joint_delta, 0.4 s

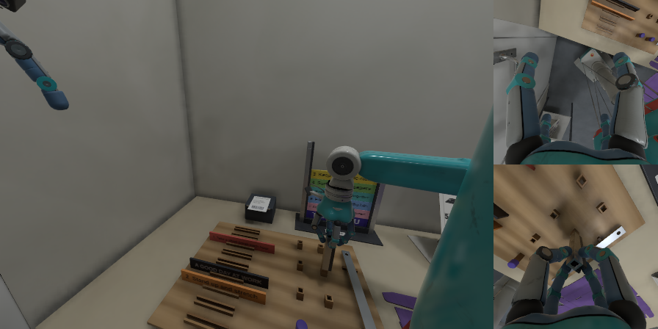R joints -19 55 4 116 54 -90 165, 245 -492 127, -1 1 -100, -88 -47 0, 23, tips 0 -17 123, 15 0 123, 0 19 123, -14 0 123. L joints 100 27 -66 86 -78 99 -9, 418 6 465, 0 0 -100, 0 -100 0, 126, tips 0 73 123, 73 0 123, 0 -73 123, -73 0 123. Torso joints 594. Base. Head -46 17. Camera 141 -67 454, 66 -68 -30, -72 -70 0

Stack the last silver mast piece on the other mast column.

R500500500499500500500487t500508497i489500495m500489495r512500495 L500500500499500500500500 B500500500
